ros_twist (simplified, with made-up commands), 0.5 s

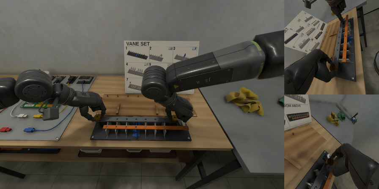R 437 -134 898, 0 0 -100, 13 -99 0, 11, tips 15 29 124, 15 64 125, 7 45 63, -10 43 56, -22 42 51. L 443 186 897, 0 0 -100, -55 83 0, 11, tips 17 -28 124, 15 -63 125, 7 -45 63, -10 -43 56, -22 -42 51. Base. Head 0 32. Camera 170 3 1265, 74 0 -67, 0 -100 0

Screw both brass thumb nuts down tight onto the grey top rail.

right_twist: {linear: {x: 0.000, y: 0.000, z: 0.000}, angular: {x: 0.00, y: 0.00, z: -0.30}}
right_gripper: {position: 0.000}
right_thumb: {thumb_x: 0.000, thumb_y: 0.000, thumb_z: 0.000}
right_index: {index_x: 0.000, index_y: 0.000, index_z: 0.000}
right_middle: {middle_x: 0.000, middle_y: 0.000, middle_z: 0.000}
right_ring: {ring_x: 0.000, ring_y: 0.000, ring_z: 0.000}
right_little: {little_x: 0.000, little_y: 0.000, little_z: 0.000}
left_twist: {linear: {x: 0.000, y: 0.000, z: 0.000}, angular: {x: 0.00, y: 0.01, z: -0.08}}
left_gripper: {position: 0.000}
left_thumb: {thumb_x: 0.000, thumb_y: 0.000, thumb_z: 0.000}
left_index: {index_x: 0.000, index_y: 0.000, index_z: 0.000}
left_middle: {middle_x: 0.000, middle_y: 0.000, middle_z: 0.000}
left_ring: {ring_x: 0.000, ring_y: 0.000, ring_z: 0.000}
left_little: {little_x: 0.000, little_y: 0.000, little_z: 0.000}
cmd_vel: {linear: {x: 0.000, y: 0.000}, angular: {z: 0.000}}
head: {pan: 0.00, tilt: 0.00}
